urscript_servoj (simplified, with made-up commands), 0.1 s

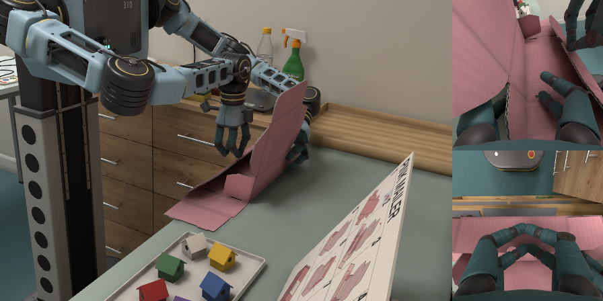R joints 69 -1 -86 82 65 -90 -9, 405 94 848, 6 0 -100, -1 100 0, 0, tips 19 -8 126, 19 2 123, -19 5 124, -19 -5 124. L joints 39 46 -50 71 122 -68 -11, 511 166 834, 4 -87 -49, -99 3 -14, 37, tips 19 27 131, 19 -26 131, -19 -27 131, -19 27 131. Torso joints 682. Base. Camera 903 -867 1313, -44 81 -39, 87 49 5
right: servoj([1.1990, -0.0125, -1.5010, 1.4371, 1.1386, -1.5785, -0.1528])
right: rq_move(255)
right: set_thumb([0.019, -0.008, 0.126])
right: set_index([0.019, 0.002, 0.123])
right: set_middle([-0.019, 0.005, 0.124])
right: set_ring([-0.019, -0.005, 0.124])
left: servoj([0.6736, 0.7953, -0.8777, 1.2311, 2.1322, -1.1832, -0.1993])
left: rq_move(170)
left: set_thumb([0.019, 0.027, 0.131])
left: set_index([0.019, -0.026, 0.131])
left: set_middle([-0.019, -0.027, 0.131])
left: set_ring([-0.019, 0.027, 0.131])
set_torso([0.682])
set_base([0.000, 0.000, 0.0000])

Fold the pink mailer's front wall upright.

right: servoj([1.1981, -0.0063, -1.5011, 1.4330, 1.1392, -1.5778, -0.1592])
right: set_thumb([0.019, 0.003, 0.119])
right: set_index([0.019, -0.014, 0.112])
right: set_middle([-0.019, -0.013, 0.112])
right: set_ring([-0.019, 0.013, 0.112])
left: servoj([0.6640, 0.7865, -0.8810, 1.2161, 2.1232, -1.1743, -0.2251])
left: rq_move(204)
left: set_thumb([0.018, 0.028, 0.131])
left: set_index([0.019, -0.020, 0.130])
left: set_middle([-0.019, -0.026, 0.131])
left: set_ring([-0.019, 0.038, 0.132])
set_torso([0.681])
set_base([0.000, 0.000, 0.0001])
